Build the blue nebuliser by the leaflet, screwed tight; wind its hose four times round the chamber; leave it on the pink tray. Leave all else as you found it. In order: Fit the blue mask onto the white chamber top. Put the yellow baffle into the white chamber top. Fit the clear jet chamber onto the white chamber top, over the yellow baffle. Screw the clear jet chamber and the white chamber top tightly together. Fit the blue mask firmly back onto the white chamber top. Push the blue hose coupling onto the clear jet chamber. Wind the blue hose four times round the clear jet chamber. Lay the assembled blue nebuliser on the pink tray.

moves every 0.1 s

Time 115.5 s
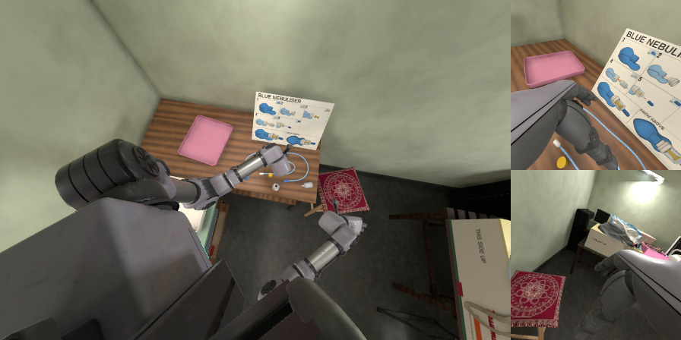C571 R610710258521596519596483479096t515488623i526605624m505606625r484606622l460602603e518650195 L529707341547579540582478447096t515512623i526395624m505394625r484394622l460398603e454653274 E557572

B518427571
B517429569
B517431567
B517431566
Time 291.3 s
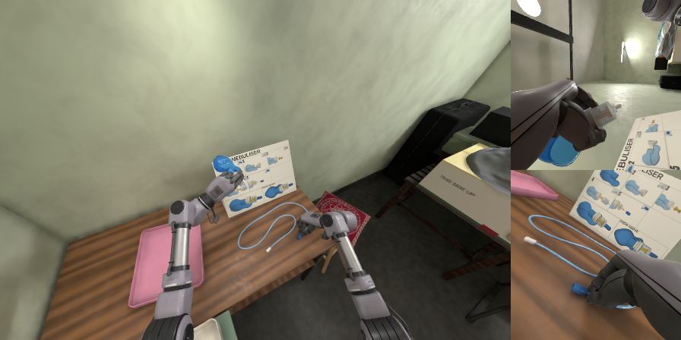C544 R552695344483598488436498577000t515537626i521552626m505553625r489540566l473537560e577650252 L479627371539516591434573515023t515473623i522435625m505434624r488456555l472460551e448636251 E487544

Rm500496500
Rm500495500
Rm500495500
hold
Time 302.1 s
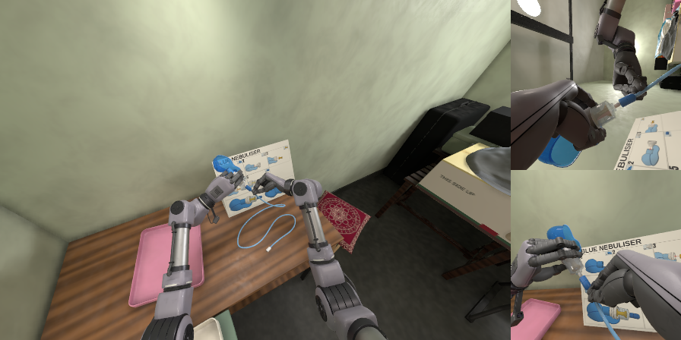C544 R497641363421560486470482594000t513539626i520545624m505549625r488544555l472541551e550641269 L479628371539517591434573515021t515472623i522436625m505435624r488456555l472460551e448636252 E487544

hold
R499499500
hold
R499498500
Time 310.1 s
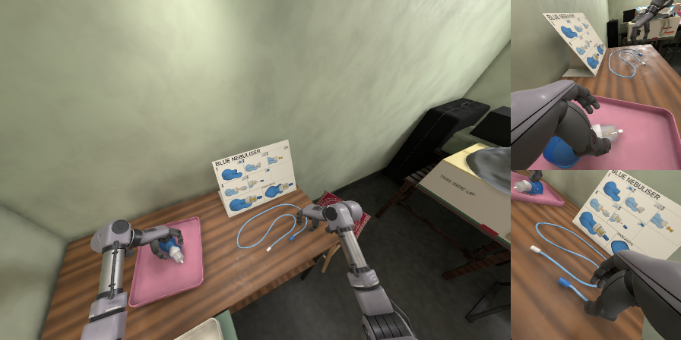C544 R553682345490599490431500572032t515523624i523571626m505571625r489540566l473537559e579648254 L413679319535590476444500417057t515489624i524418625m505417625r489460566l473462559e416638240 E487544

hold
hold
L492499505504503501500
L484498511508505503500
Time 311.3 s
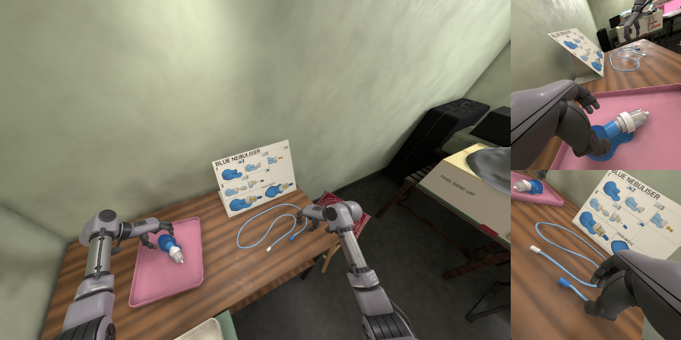C544 R553682345490599490431500573032t515523624i523571626m505571625r489540566l473537559e579649254 L401678328526596491432512428057t515489624i524418625m505417625r489460566l473462559e410626249 E487544

L503508499
L505517497500501500500
L507521496
L506518497500501500500
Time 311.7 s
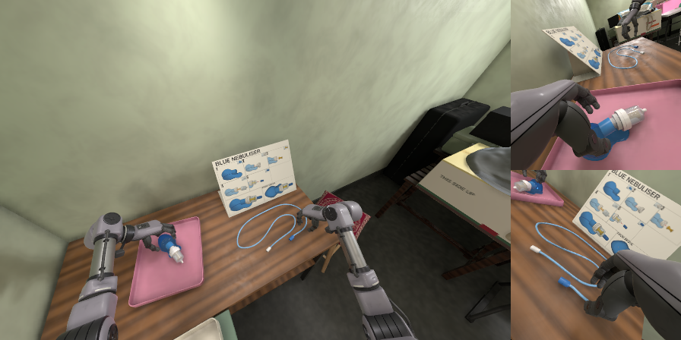C544 R553682345490599490431500573032t515523624i523571626m505571625r489540566l473537559e579649254 L402683327526596491431512428057t515489624i524418625m505417625r489460566l473462559e411626248 E487544

L505515498
L504513498
hold
hold
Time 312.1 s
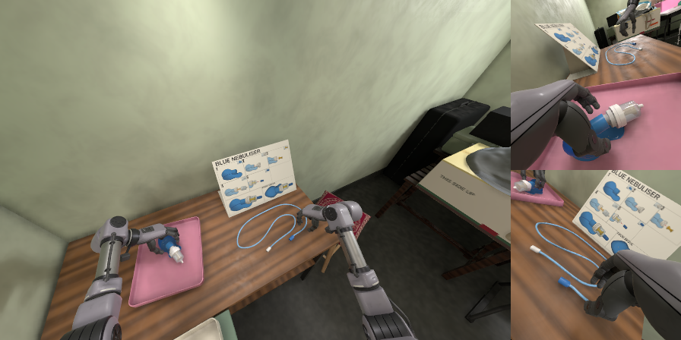C544 R553682345490599491431500573032t515523624i523571626m505571625r489540566l473537559e579649254 L404688326526596491431512429057t515489624i524418625m505417625r489460566l473462559e413627249 E487544

hold
Lt500496500i500504500m500503500
L500501500t500494500i500505500m500505500
Li500505500
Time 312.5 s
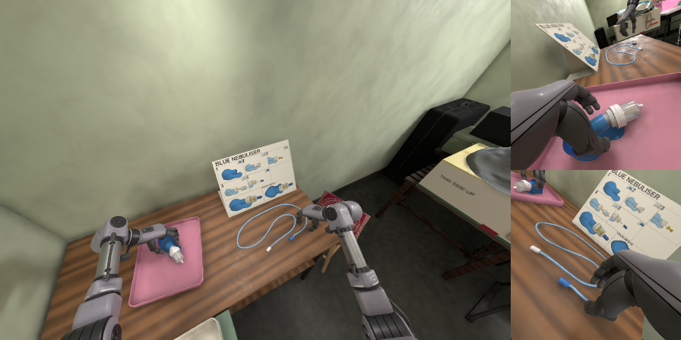C544 R553682345490599491431500573032t515523624i523571626m505571625r489540566l473537559e579649254 L404688326526596491431512429051t515486624i523421625m505420625r489460566l473462559e413627249 E487544

L500500500t500496500i500505500m500505500
Lt500496500i500505500m500504500
Li500505500m500504500
Lt500497500i500504500m500504500
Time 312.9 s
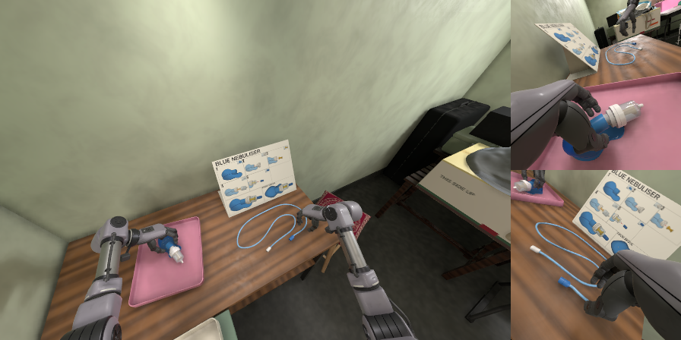C544 R553682345490599491431500573032t515523624i523571626m505571625r489540566l473537559e579649254 L404688326526596491431512429040t515481624i523427625m505426625r489460566l473462559e413627249 E487544

Lt500497500i500504500m500504500
Lt500497500i500504500m500504500
Lt500496500i500504500m500504500
Li500504500m500504500
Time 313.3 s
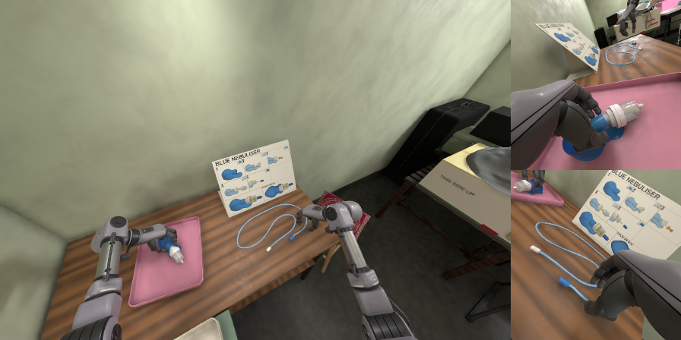C544 R553682345490599491431500573032t515523624i523571626m505571625r489540566l473537559e579649254 L404688326526596491431512429032t515478624i522432625m505431625r489460566l473462559e413627249 E487544

Lt500496500i500504500m500504500
Lt500496500i500504500m500504500
Lt500496500i500502500m500504500
Lt500501500i500499500m500504500
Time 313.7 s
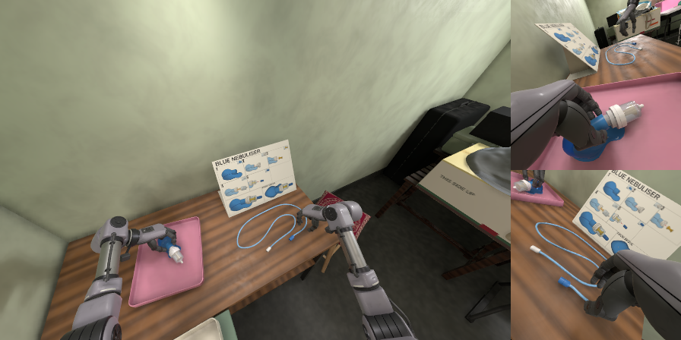C544 R553682345490599491431500573032t515523624i523571626m505571625r489540566l473537559e579648254 L404688326526596491431512429025t515475624i522435626m505435625r489460566l473462559e413627249 E487544

Lt500499500i500501500m500499500
Lt501488497i499507498m500504498r500500499l500500499
Lt502477493i499512496m500508496r500500497l500500497
Lt503471490i499515495m500513495
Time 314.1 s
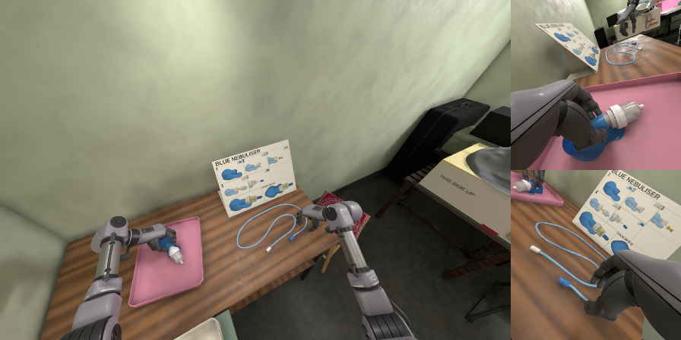C544 R553682345490599491431500573032t515523624i523571626m505571625r489540566l473537559e579649254 L404688326526596491431512429023t515473624i522436625m505436625r489460565l473462558e412627249 E487544

Lr500500497l500500498
Lr500500497l500500498
Lm500512495l500500498
Lr500500497l500500498
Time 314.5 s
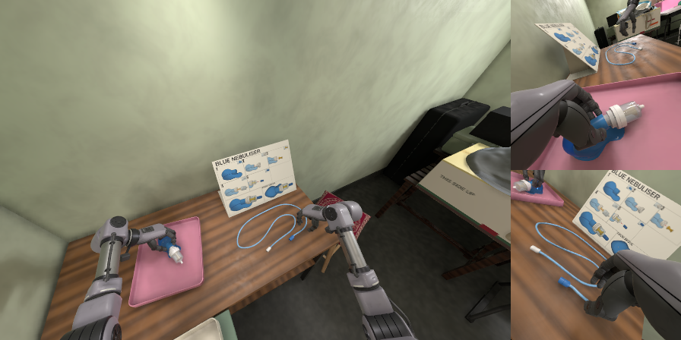C544 R553682345490599491431500573032t515523624i523571626m505571625r489540566l473537559e579649254 L404688326526596491431512429021t515472624i522436625m505436625r489460561l473462555e413627249 E487544

hold
Lr500499497l500499498
Rm500499500
R499488501499501501500t500496500i500503500m500503500 L502498499499499498500t503468487i499518494m500515493r500499498l500499498
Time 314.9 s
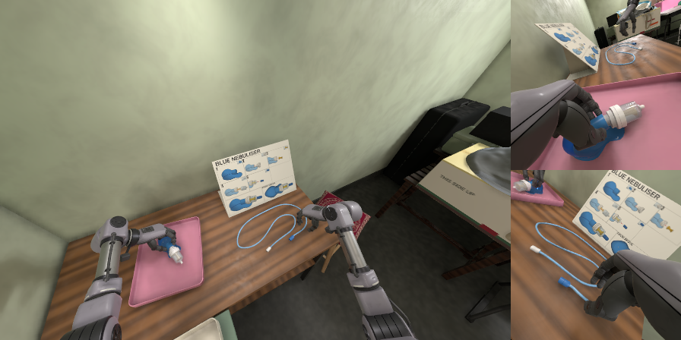C544 R553682345490599491431500573032t515523624i523571626m505571625r489540566l473537559e579649254 L404688326526596491431512429021t515472624i522436625m505436625r488459558l473461553e413627249 E487544

R497470502497504502500t500493500i501507500m500507500 L504495496496497494500t504467486m500516492r500499499
R492462504493509503500t500490500i501510500m500510500 L506492494495495492500t504465485i498520493m500518492r500499499l500499499
R487468505489514505500t500492500 L506490494494493491500r500498499
R481479506485519508500 L509490495494492491500l500499499
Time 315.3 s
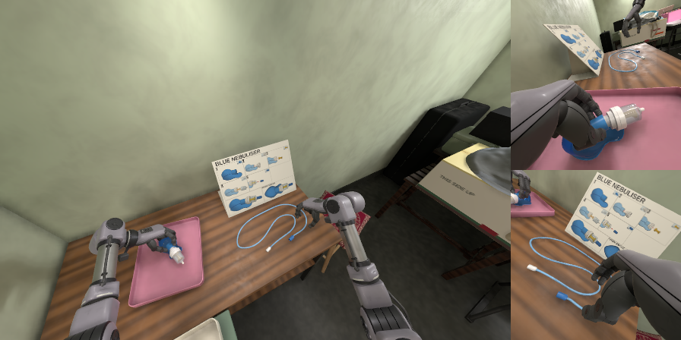C544 R550669346484597483440504580050t515514625i523580626m505580625r489540566l473537559e577646259 L406685324536593487437513423020t514472624i522437625m505437625r488458556l472460551e411630246 E487544

R478487508482522509500 L513488496495492490500
R475489509480524509500 L518487497496491490500
R472490510479524508500 L520485497497490489500
R471491509480524508500 L523485498498490489500
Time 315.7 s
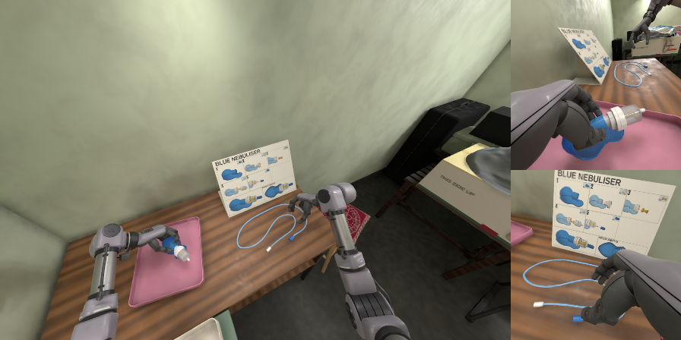C544 R539664349463587467467522592053t515513625i524581626m505581625r489540566l473537559e568643266 L413680323550586487449516415020t514473624i522438625m505437625r488457556l472460551e412636239 E487544

R471491509480525507500 L524485499498490489500t507464485
R471490509480525506500 L525486503498489490500
R468490509479525506500 L526487508498489491500
R468491509479524505500 L527490516499489493500
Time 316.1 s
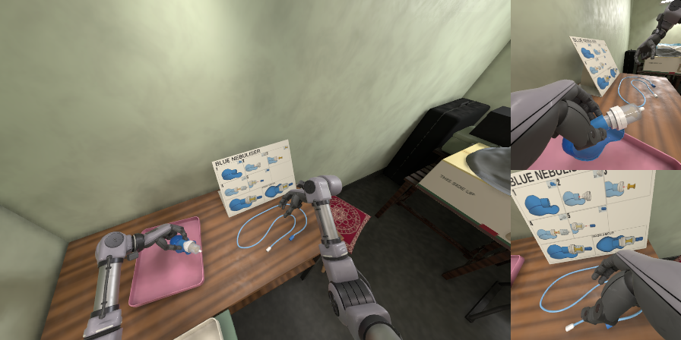C544 R526659352442571460496546589053t515513625i524581626m505581625r489540566l473537559e558639271 L424674324562578493465519408020t515473624i522437625m505438625r488457556l472460551e415643232 E487544

R467491508479525504500 L529493522500489495500
R468491508479525502500 L529494526500488496500
R467492507479525502500 L529494527500488497500
R466492506479525501500 L529495528500488498500
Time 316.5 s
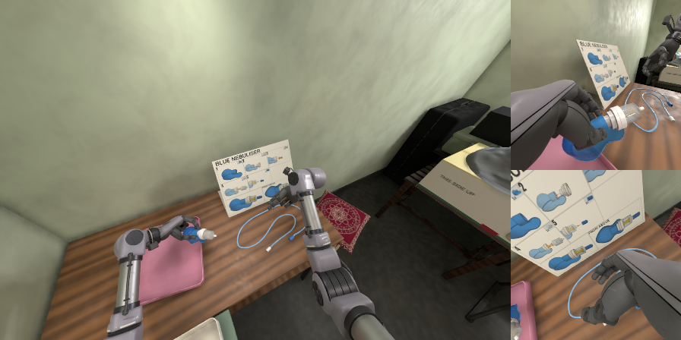C544 R512655356425556464521571567053t515513625i524581626m505581625r489540566l473537559e547633276 L436671334567574503482520404020t515473624i522437625m505438625r488457556l472460551e425646234 E487544

R465492505479526499500 L530495529500489498500
R466493504479526498500 L530495528500489498500
R465494502480526497500 L529495528500488498500
R466494500480526496500 L530495528499488498500
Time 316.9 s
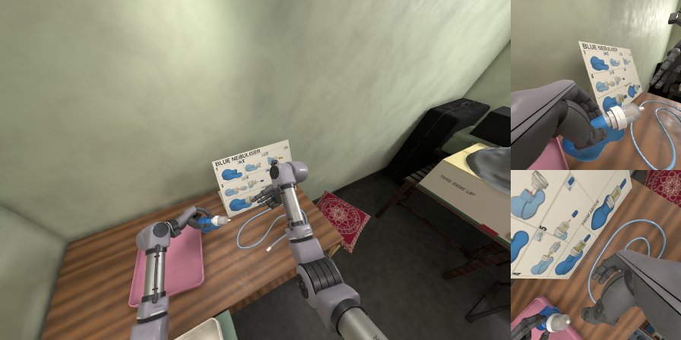C544 R498652358416549478541585532053t515512625i524581626m505581625r489540566l473537559e535626279 L448669346568572513498520402020t515473624i522437625m505438625r488457556l472460551e438646239 E487544

R467494499480526495500 L530495528499488498500
R475496499485520495500 L523496521500491499500
R488498500 L511498510
hold
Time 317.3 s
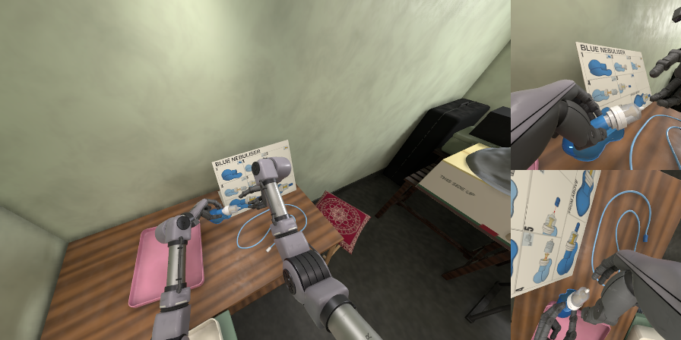C544 R488651358414551491551586502053t515512625i524581626m505581625r489540566l473537559e527620281 L457667355568571521510519402020t515473624i522437625m505438625r488457556l472460551e448643243 E487544

R501500500500500500500
R501500500
R497507499502500504500
R492519496505500511500
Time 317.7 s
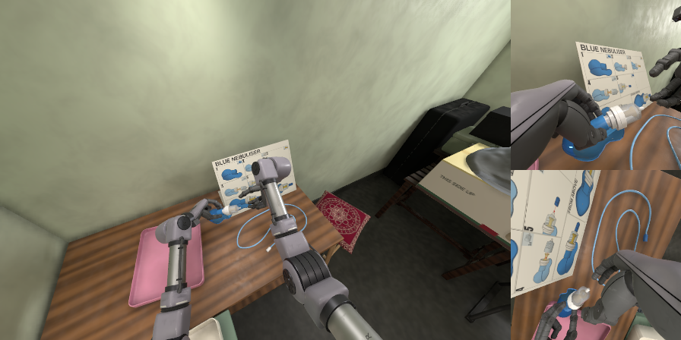C544 R487651358413549491549587503053t515512625i524581626m505581625r489540566l473537559e528621280 L457667355567571521510520402020t515473624i522437625m505438625r488457556l472460551e448644243 E487544

R489525494506500515500
R488525493506500515500
R486519496505500511500
R484515497504500507500
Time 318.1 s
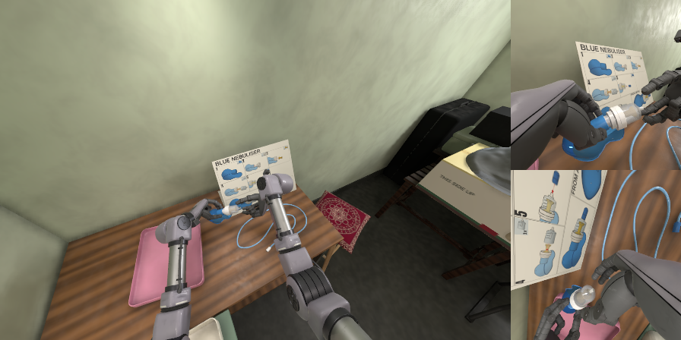C544 R482660356406533495532594510053t515512625i524581626m505581625r489540566l473537559e530631274 L457667355568571521510520402020t515473624i522437625m505438625r488457556l472460551e448644243 E487544

R483509498502500504500
R483508498
R488504500
R494501500
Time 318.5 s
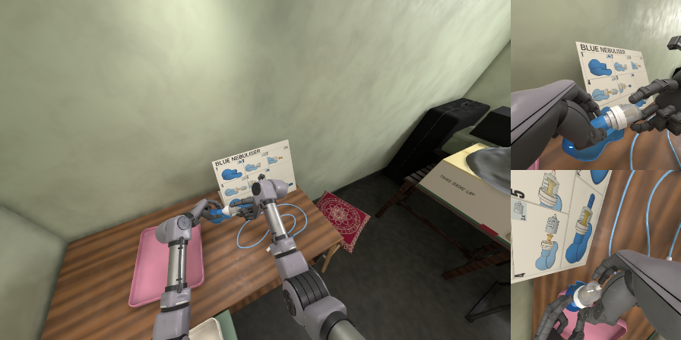C544 R476663355405529495529595512053t515512625i524581626m505581625r489540566l473537559e527631272 L457667355567571521510520402020t515473624i522437625m505438625r488457556l472460551e448644243 E487544

hold
R500500500
hold
R499501501 Lt504463484m500516493
